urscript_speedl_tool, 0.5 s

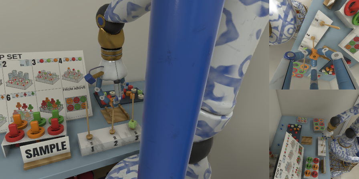R -57 269 532, 1 99 14, -44 -12 89, 22, tips 0 -18 146, 16 9 147, -18 10 146. Base. Camera 438, 2 40 92, 100 -5 0

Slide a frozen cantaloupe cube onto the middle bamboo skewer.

speedl(in_tool([0.013, -0.014, 0.120, -0.01, 0.01, -0.01]), a=5)
rq_move(242)
set_thumb([0.000, 0.000, 0.000])
set_index([0.005, 0.001, 0.002])
set_middle([-0.006, 0.002, 0.003])
set_base([0.000, 0.000, 0.000])
